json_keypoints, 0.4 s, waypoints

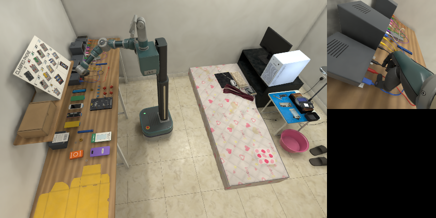R 672 -279 42, 18 -5 -98, -16 -99 2, 14, tips 19 26 107, 17 67 107, 7 43 74, -10 41 64, -22 39 58. Base. Camera 191 1244 1305, -14 -59 -80, -97 24 -1
{"arm": {"points": [649.4, -273.8, 160.2, 674.3, -262.6, 42.1, 668.8, -296.1, 42.7], "thumb": [18.5, 26.4, 106.5], "index": [17.3, 67.1, 107.3], "middle": [6.7, 43.4, 73.6], "ring": [-9.7, 40.9, 64.0], "little": [-21.7, 39.3, 58.0]}, "base": [0.0, 0.0, 0.000]}

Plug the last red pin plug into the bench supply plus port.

{"arm": {"points": [562.2, -311.6, 175.3, 586.6, -301.6, 57.4, 580.7, -330.2, 57.3], "thumb": [17.4, 28.8, 106.4], "index": [17.4, 64.0, 107.9], "middle": [6.7, 43.8, 73.0], "ring": [-9.7, 40.0, 65.6], "little": [-20.9, 38.7, 59.3]}, "base": [0.1, 0.0, 0.000]}
